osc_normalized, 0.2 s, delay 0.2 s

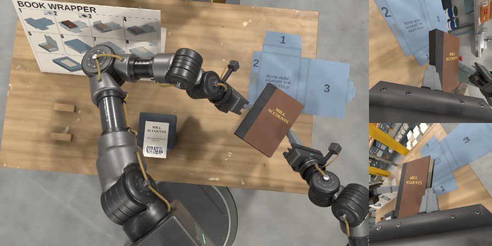R 509 96 149, 30 67 -68, 54 -70 -47, 0. L 467 248 149, 43 -56 -70, -1 -78 62, 0. Base. Camera 227 255 1270, 5 7 -100, 77 -63 0

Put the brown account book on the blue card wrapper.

[0.000, 0.000, 0.000, 0.000, 0.000, 0.000, 1.00, 0.000, 0.000, 0.000, 0.000, 0.000, 0.000, 1.00, 0.051, 0.000, 0.031]
